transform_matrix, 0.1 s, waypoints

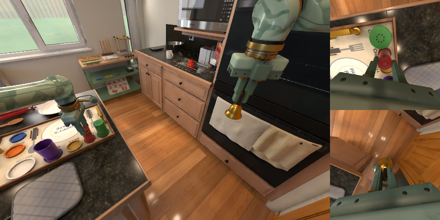R 407 -294 298, 0 0 -100, -34 -94 0, 14. L 577 283 85, -1 0 -100, -100 -9 1, 37. Base. Head -10 39. Camera 140 -15 503, 76 -13 -63, -17 -98 0
right matrix: 0.939 -0.344 -0.002 0.407 -0.344 -0.939 -0.003 -0.294 -0.001 0.003 -1.000 0.298; gripper: 0.014
left matrix: 0.093 -0.996 -0.009 0.577 -0.996 -0.093 0.000 0.283 -0.001 0.009 -1.000 0.085; gripper: 0.037
base: 0.000 0.000 0.000
head: -0.174 0.681

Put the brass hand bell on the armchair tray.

right matrix: 0.942 -0.336 -0.007 0.407 -0.337 -0.942 -0.007 -0.293 -0.004 0.008 -1.000 0.298; gripper: 0.000
left matrix: 0.098 -0.995 -0.007 0.577 -0.995 -0.098 0.000 0.283 0.000 0.007 -1.000 0.079; gripper: 0.000
